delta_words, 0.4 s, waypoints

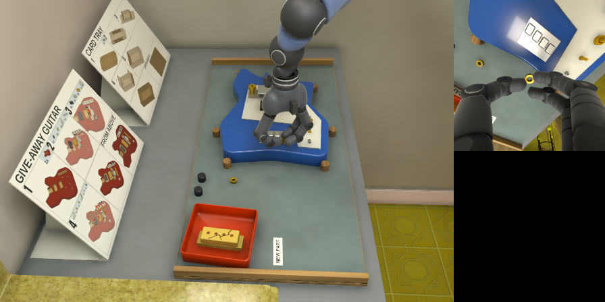R 105 813 929, 0 100 0, 91 0 42, 6, tips 0 -16 159, 15 15 161, -15 8 159. Base. Camera 911, -3 67 74, 100 5 0

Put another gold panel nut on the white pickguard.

R right 67 away 52 ccw 15 tipright 1 close 6t500505497i500494498m500500501 B500500500
